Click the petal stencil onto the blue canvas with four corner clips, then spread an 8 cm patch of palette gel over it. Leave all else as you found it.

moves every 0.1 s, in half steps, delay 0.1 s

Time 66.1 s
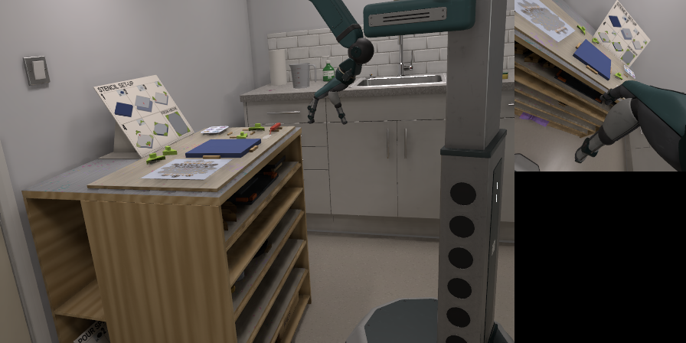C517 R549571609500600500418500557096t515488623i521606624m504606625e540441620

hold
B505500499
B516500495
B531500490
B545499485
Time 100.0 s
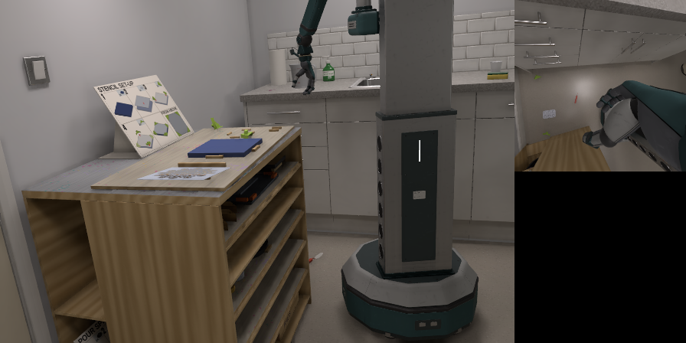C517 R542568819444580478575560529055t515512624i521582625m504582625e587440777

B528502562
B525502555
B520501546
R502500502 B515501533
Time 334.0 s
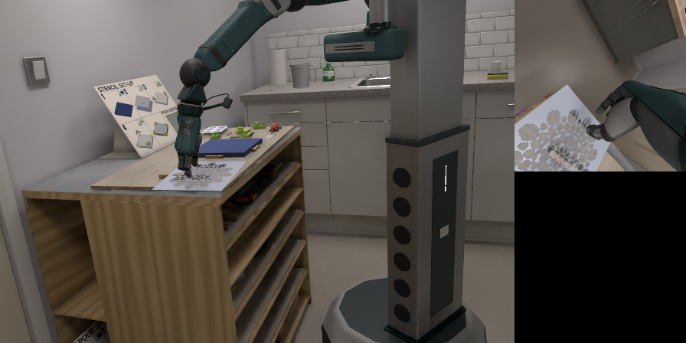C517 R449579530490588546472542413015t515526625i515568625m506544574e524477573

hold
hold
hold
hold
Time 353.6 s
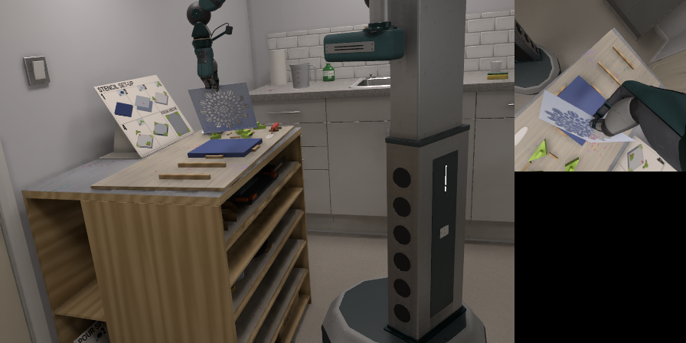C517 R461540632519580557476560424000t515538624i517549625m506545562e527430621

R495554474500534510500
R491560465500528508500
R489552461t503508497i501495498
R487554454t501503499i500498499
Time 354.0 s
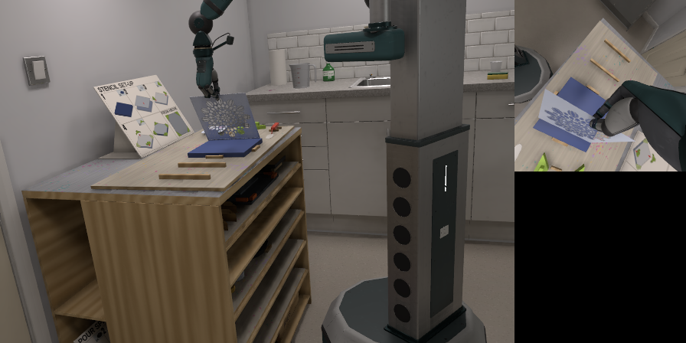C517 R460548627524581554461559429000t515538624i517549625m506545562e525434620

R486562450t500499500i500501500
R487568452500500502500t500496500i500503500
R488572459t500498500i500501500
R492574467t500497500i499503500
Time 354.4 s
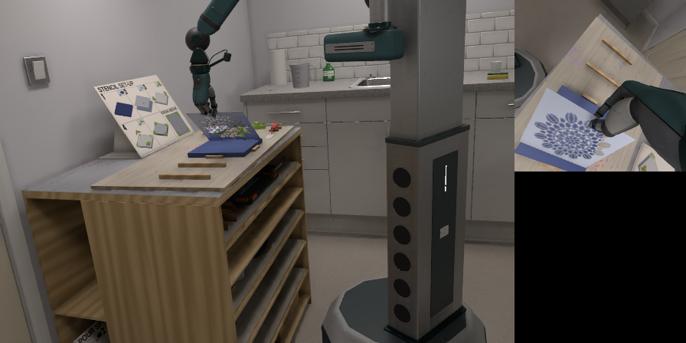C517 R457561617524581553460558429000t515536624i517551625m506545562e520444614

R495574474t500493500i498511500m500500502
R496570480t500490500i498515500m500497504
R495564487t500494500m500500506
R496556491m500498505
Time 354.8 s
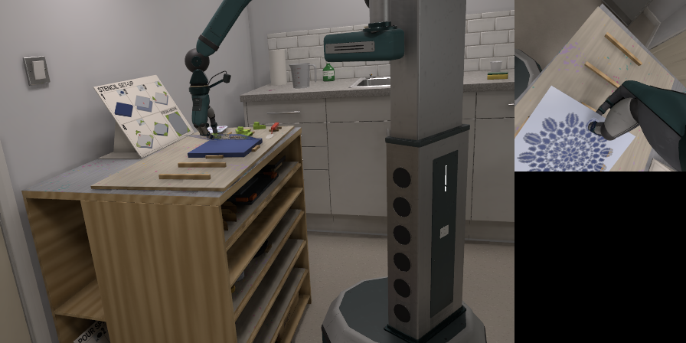C517 R456577612524581553460558429007t515530624i516560625m507544564e515456611

R499550494m500500507
R502542498
R500532498m500501504
R496518489
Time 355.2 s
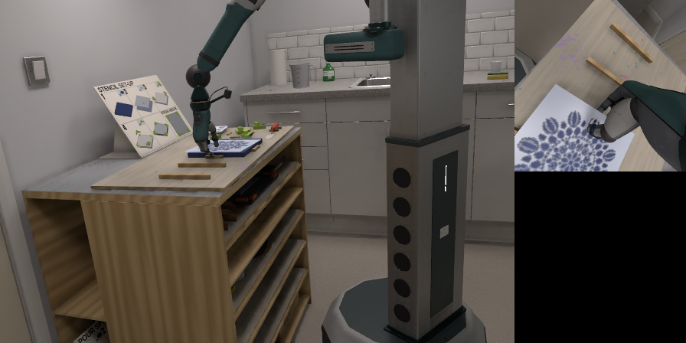C517 R455587610524581553460558429013t515527624i515567625m507543572e513465610

R494506479500500500500m500500502
R493502475
R494500479i500504501
R497500486i500504502
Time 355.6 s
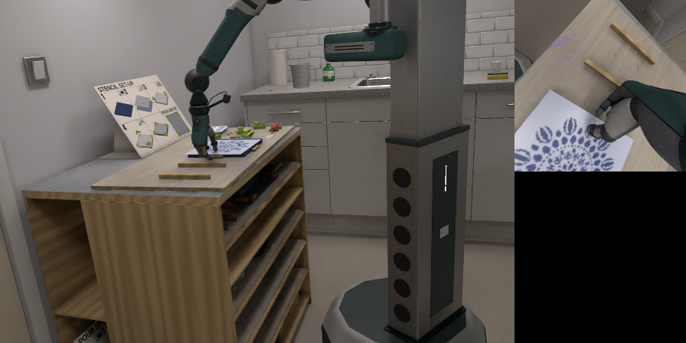C517 R454590607524581553460558429011t515527624i515563624m507543574e513468608

R499500492i500505502
hold
R500502498i499506501
hold
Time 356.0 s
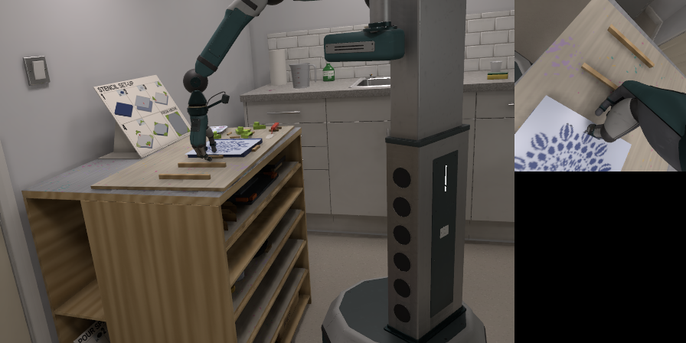C517 R453589605524582553460558429011t515527624i516563625m507543574e513469607

Ri499507501
R502494502t500495501i499513501
R504458509499504504500i499515501
R508426523498510511500t500495500i499515500
R516436552495528529500t500494500i500506500
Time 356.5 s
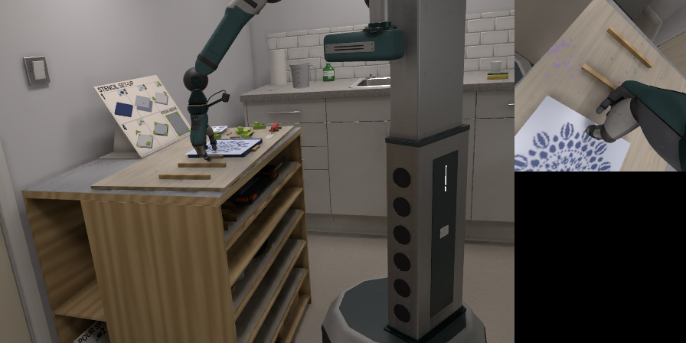C517 R453584606523582552457557430021t515523625i515576626m507543575e514460609

R527470578491546547500t500494500i500500499
R532494592486556556500t500493500i501500500
R532502592485556558500t500493500i500502500
R531512588485552558500t500494500i500504500
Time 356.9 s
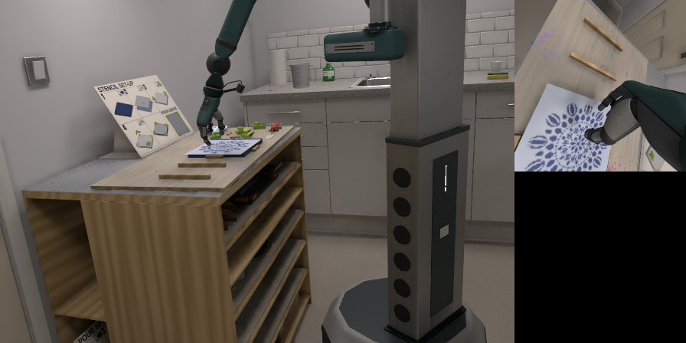C517 R458578619512590542426536443028t515517625i515578625m507543575e518446616

R527522578486544554500
R518540552490528534500
R507552525
R501538508500502502500
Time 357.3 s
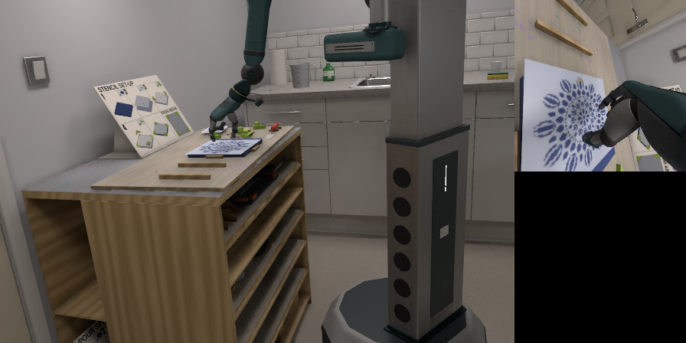C517 R462583633491594532405501469035t515512625i515582625m507543575e518447626

R501514504
R505506513504498501500
R508506523507496503500
R509508527509496502500
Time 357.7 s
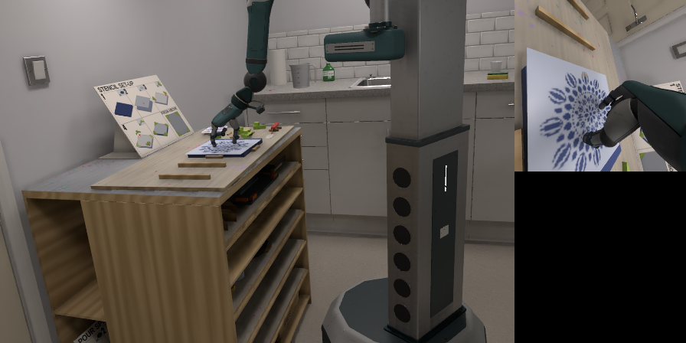C517 R463587635489594533405500469036t514512624i515582625m507543575e517451627

R508506523509496502500t501499500
R505506515
R502506510t502499500
R501506506i501499500
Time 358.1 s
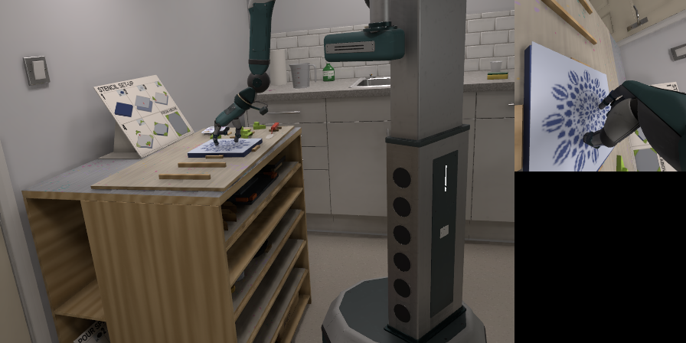C517 R464587639487592537406500467036t514512624i515583625m507543575e517452629

hold
hold
Rt502499500
R502506500502498500500
R502506502t502499500
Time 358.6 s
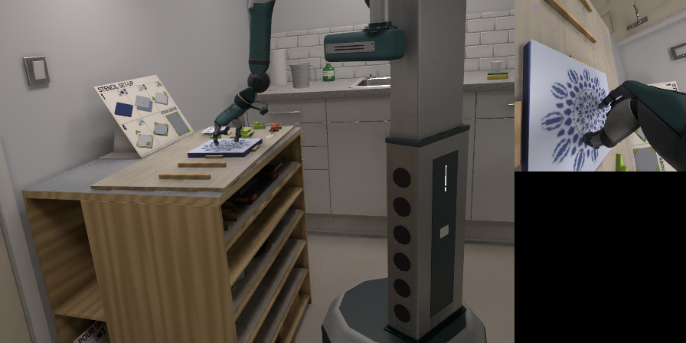C517 R464587640487592538405500467036t515512624i515583625m507543575e517452630

R503506504504498501500i500498500
R503506504
R500506502502498500500
hold
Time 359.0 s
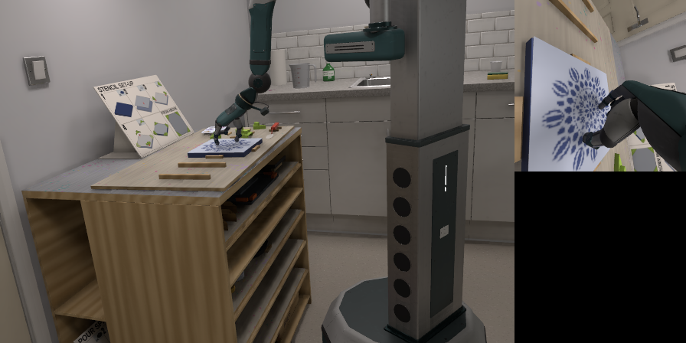C517 R464587641485591539406500466036t515512624i515582625m507543575e517452630

hold
Rt502499501
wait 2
R500506500502498500500i500501500
R498506500502498502500
R498506500502498502500t502500500
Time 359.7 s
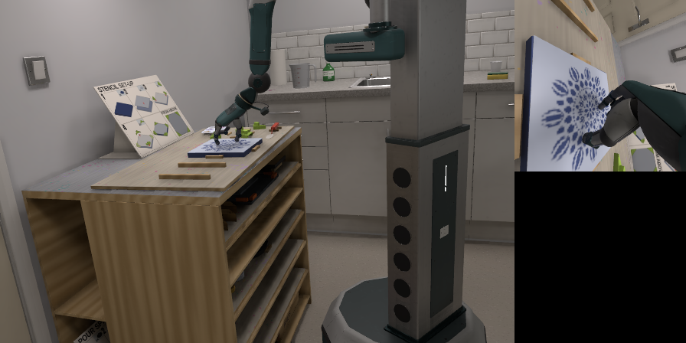C517 R464587641485590540406500465036t515511625i515581625m507543575e517452630

hold
Rt501500500i500499500
Rt501504500i501495500m500500498
R499506496t501506500i501493500m500500497
R499506492500498500500m500500497
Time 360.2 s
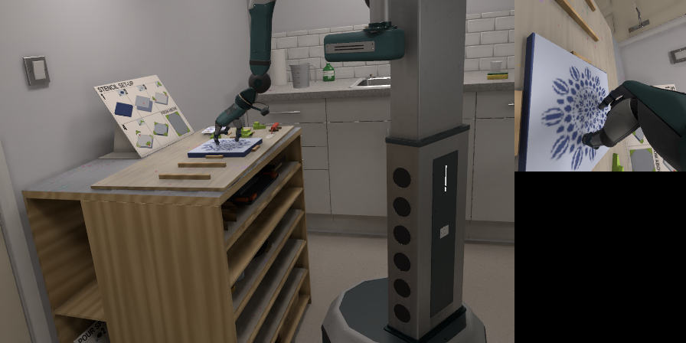C517 R464587642485590541407500464036t515510625i515581625m507543574e517452631

R496506491t501505500i500497500m500500497
R499506492500498500500t501503500i500501500m500500497
Rt501501500
R499504496i501503500
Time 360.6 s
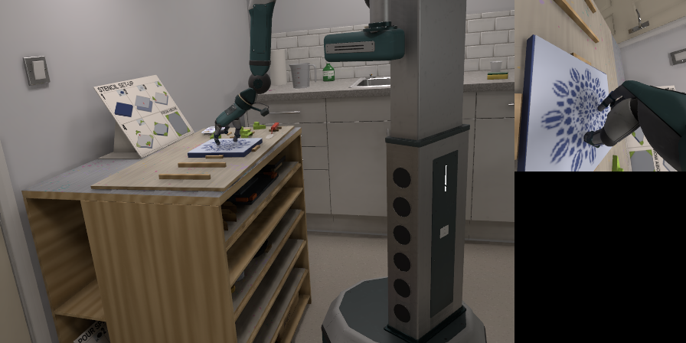C517 R464587641484590541407500464031t513514625i515577625m507543570e517452630

Rt502499500i500503500m500500501
hold
R499504496502498500500m500500502
R497504494502496500500t502499500m500500502
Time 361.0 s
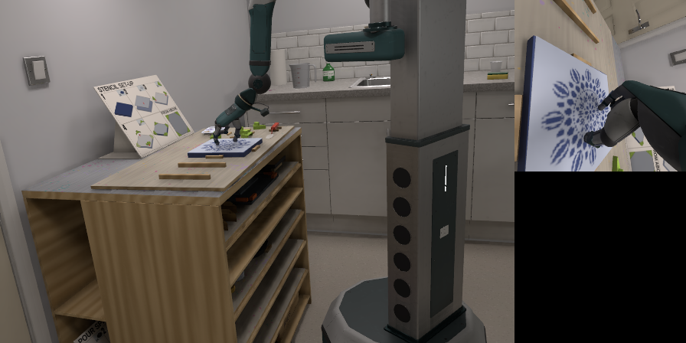C517 R464587640484590541407500463033t513513624i515579625m507543570e517452630

Ri501502500
hold
Rm500500501
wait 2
R502504498504496501500
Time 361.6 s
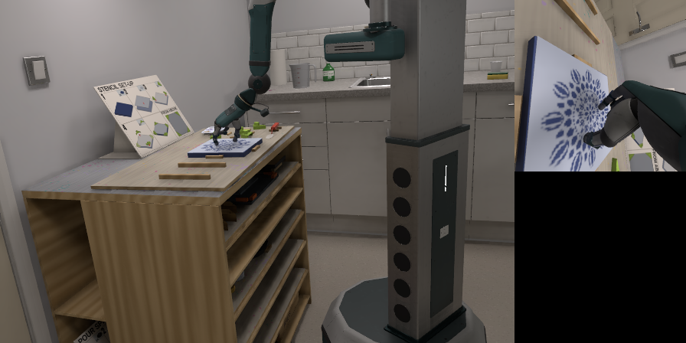C517 R463587640483589541407500462034t514512624i515580625m507543572e517453629

R502504498507492503500
hold
hold
hold
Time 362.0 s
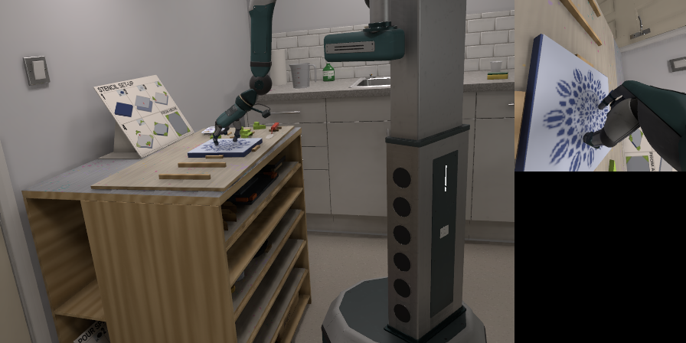C517 R463587640480588544409500459035t514512624i515581625m507543572e517453629

R500506498500498502500
R502506498503498506500
R502506498505496507500
R500506498507494505500t502499500i500501500m500500502
R500506498505496503500
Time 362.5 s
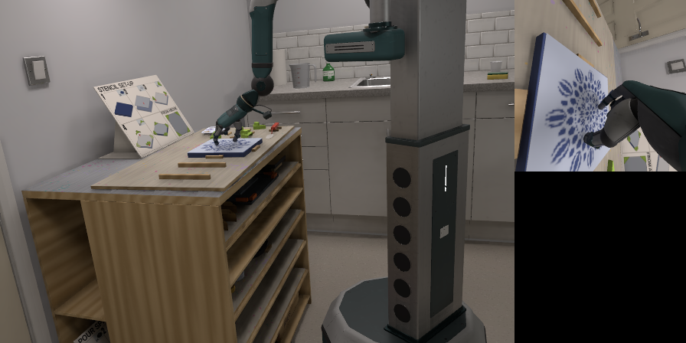C517 R463587640477586545409498458034t513512624i516581625m507543572e516454629

Rt503499500
Rt504499500
hold
Rt505498501
hold
Rt506498501
R499506494
R499506492
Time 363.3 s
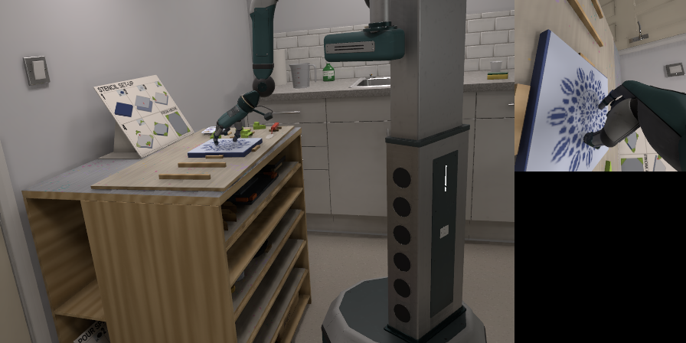C517 R463587640475585546410497456035t513512624i516582625m507543574e516454629

Rt507498500
R501506494
R501506494498500500500
Rt508500501
Rt509500501
hold
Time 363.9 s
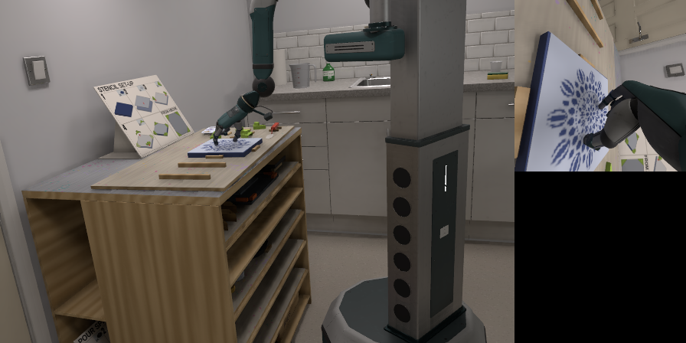C517 R463587639475585546410497456037t513510624i516582625m507543574e516454629

Rt510497500i500503500
R499498496
R499492496496502499500t511492500i500507501
R499492496483514497500t508492500
R498494498470528493500t504492499i500505500
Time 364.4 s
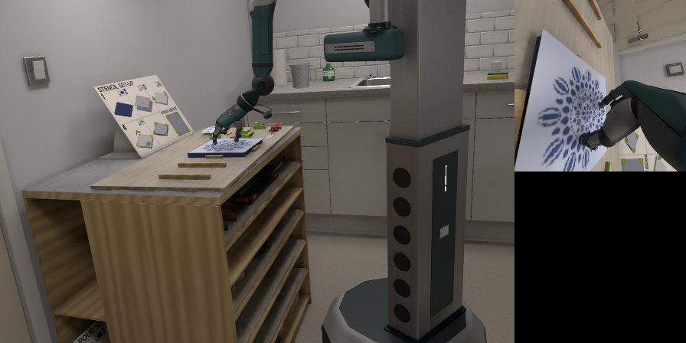C517 R463586639476586545409497458045t521505625i515587626m507543574e516453629

R496496499464538493500t501490499i500506500
R496496499462540491500t498490499i499508500
R498496500464540491500t494493500i500509500
R498496500466540492500t493498501
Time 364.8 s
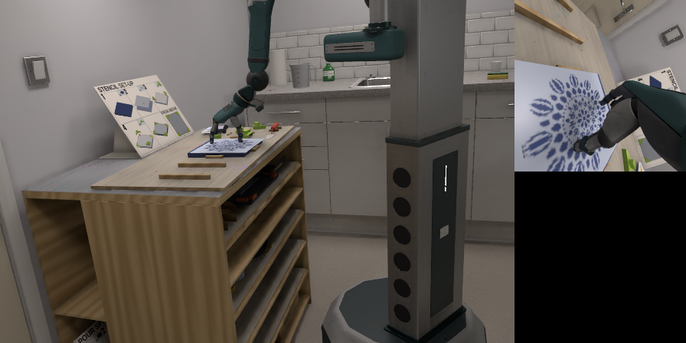C517 R463586638491596525401495484060t521494624i515596626m507543574e518450630

R498498500466542492500t495497500i500506499
R498498500468540492500
R498498500481526496500i500503499
hold
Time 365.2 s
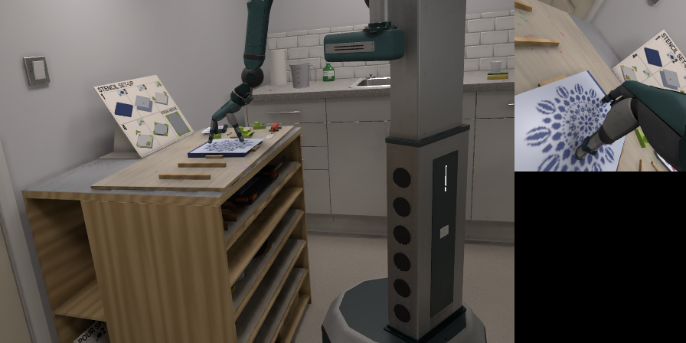C517 R463585637500600503401500513067t516490624i515602625m507543574e518449631

hold
hold
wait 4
R500506500
R502510500
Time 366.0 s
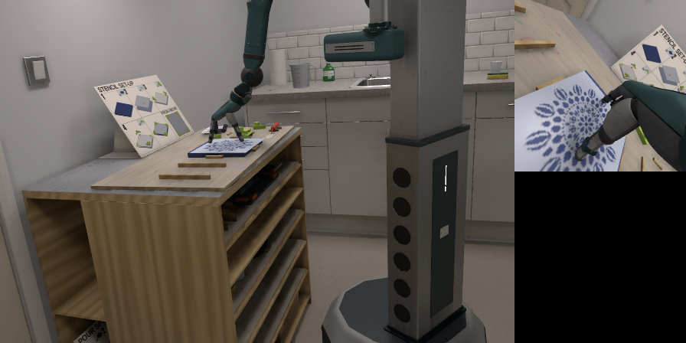C517 R463585637500600502401500515067t516490624i515602625m507543574e519449631

R500512500
R500512500
hold
hold
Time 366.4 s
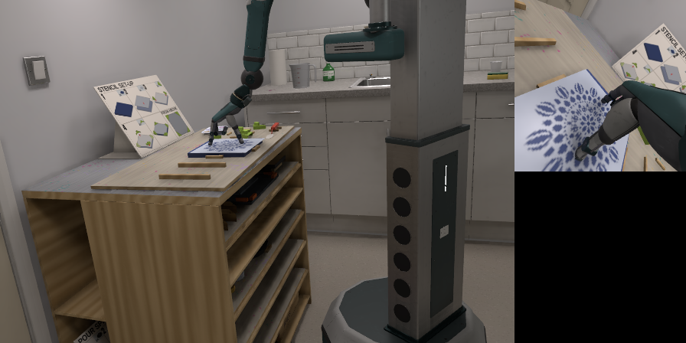C517 R463588637500600502401500515067t516490624i515602625m507543574e518451631

R502502500500500498500i500502499
hold
Ri500503499
Rt499499500
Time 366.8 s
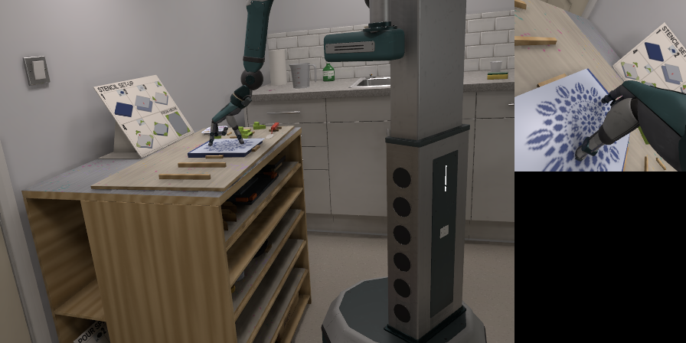C517 R463588637501600502401501515067t515490624i515602625m507543574e518451631

hold
R501502504502498500500i500503499
R501502508504494499500
R501502508504496499500
